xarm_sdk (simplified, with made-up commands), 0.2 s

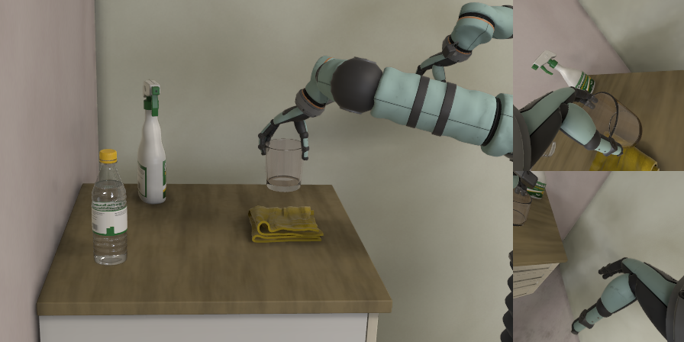R 503 11 247, 0 0 -100, 100 0 0, 81, tips 13 -10 103, 18 89 104, 3 90 105. L 610 325 140, 0 0 -100, -87 -50 0, 79, tips 13 4 104, 18 -90 103, 4 -86 105. Camera -690 1369 627, 76 -57 -30, -59 -81 3
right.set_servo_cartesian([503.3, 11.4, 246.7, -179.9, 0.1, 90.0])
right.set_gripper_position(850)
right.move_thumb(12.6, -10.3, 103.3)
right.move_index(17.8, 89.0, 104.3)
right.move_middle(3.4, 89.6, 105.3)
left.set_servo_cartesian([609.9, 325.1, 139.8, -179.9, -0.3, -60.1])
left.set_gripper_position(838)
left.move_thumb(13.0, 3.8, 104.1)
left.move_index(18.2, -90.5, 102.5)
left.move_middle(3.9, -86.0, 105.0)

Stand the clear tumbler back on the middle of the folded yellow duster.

right.set_servo_cartesian([503.2, 11.6, 245.8, -179.9, 0.0, 90.0])
left.set_servo_cartesian([573.4, 350.4, 139.8, -180.2, -0.1, -60.0])
left.set_gripper_position(681)
left.move_thumb(12.7, -13.7, 105.0)
left.move_index(16.8, -72.3, 107.0)
left.move_middle(3.6, -78.6, 105.5)
